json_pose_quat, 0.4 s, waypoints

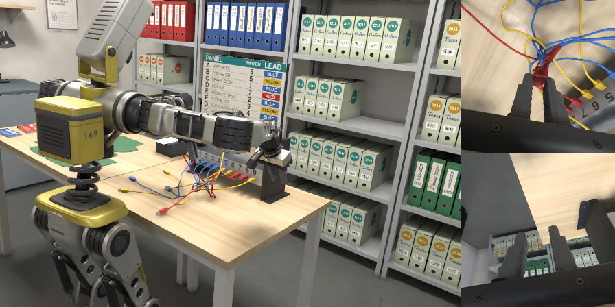R 362 -485 185, 49 -9 -87, 17 98 0, 29. L 381 -126 180, 13 -20 -97, 98 20 9, 15. Base. Camera -805 -940 647, 84 46 -30, 50 -86 7
{"right": {"position": [0.362, -0.485, 0.185], "rotation": [0.259, 0.085, 0.962, -0.023], "gripper": 0.029}, "left": {"position": [0.381, -0.126, 0.180], "rotation": [0.115, 0.631, 0.766, -0.038], "gripper": 0.015}, "base": [0.000, 0.000, 0.000]}

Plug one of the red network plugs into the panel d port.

{"right": {"position": [0.361, -0.485, 0.186]}, "left": {"position": [0.446, -0.117, 0.201], "rotation": [0.234, 0.325, 0.915, -0.060], "gripper": 0.000}}
